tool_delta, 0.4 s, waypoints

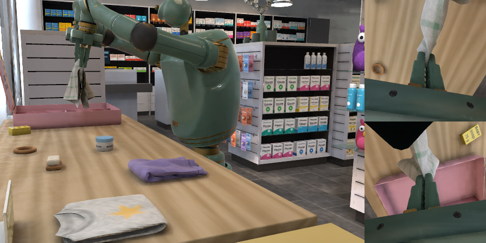R -428 -23 1511, -10 98 -15, -91 -15 -38, 2. L -375 -4 1391, -18 98 5, 90 15 42, 4. Base. Camera 267, 0 15 99, 100 -1 0

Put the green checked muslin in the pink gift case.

R500500500500500500498 L500500500500500500496 B499391500
